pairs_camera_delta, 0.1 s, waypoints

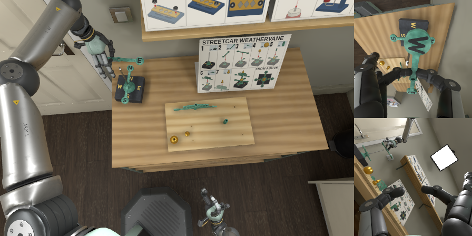R 138 333 954, -29 -87 -39, 44 24 -87, 32, tips 0 -26 129, 23 102 129, 0 24 131, -23 103 129. L -279 -252 932, 32 36 88, 12 -93 34, 5, tips 0 14 129, 23 -78 145, 0 -9 131, -23 -78 145. Base. Camera 1960, -1 -29 -96

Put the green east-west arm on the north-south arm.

R: position x=+0 y=+0 z=+0 grip=+1 thumb thumb_x=+0 thumb_y=+0 thumb_z=+0 index index_x=+0 index_y=+0 index_z=+0 middle middle_x=+0 middle_y=+0 middle_z=+0 ring ring_x=+0 ring_y=-1 ring_z=+1 | L: position x=-5 y=+20 z=+7 rotation rx=-0.1 ry=-0.2 rz=+0.2 grip=-5 thumb thumb_x=+0 thumb_y=-13 thumb_z=-9 index index_x=+0 index_y=+0 index_z=+0 middle middle_x=+0 middle_y=+21 middle_z=-16 ring ring_x=+0 ring_y=+0 ring_z=+0 | base forward=+0 left=+1 turn_left=-0.1
